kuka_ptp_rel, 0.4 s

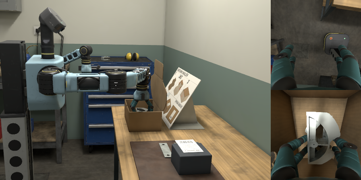R joints 91 15 -92 74 92 -88 64, 524 -30 59, 0 1 -100, 100 -8 0, 57, tips 19 -25 130, 19 48 133, -19 54 132, -19 -27 131. L joints -52 66 77 139 97 -115 118, 262 396 137, 0 0 -100, 0 -100 0, 112, tips 19 66 131, 19 -66 131, -19 -66 131, -19 66 131. Torso joints 596. Base. Camera 145 -1464 538, 23 95 -23, 97 -23 3

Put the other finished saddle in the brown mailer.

R: GRIP(63.6)
R: SET_thumb({thumb_x 0.0, thumb_y -11.9, thumb_z 1.9})
R: SET_index({index_x 0.0, index_y 10.4, index_z 0.0})
R: SET_middle({middle_x 0.0, middle_y 21.9, middle_z -1.4})
R: SET_ring({ring_x 0.0, ring_y -20.4, ring_z 4.3})
